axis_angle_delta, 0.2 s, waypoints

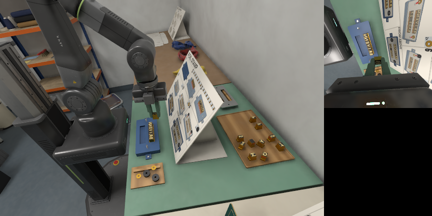R 335 -110 155, 0 0 -100, 99 -16 0, 17. Base. Camera 370 -568 541, -1 78 -62, 98 -10 -14

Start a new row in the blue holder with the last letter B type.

position: -4.0 -0.5 -4.8; rotation: 0.02 0.05 1.00 4.9; gripper: 0.0
base: 0.0 0.0 0.0
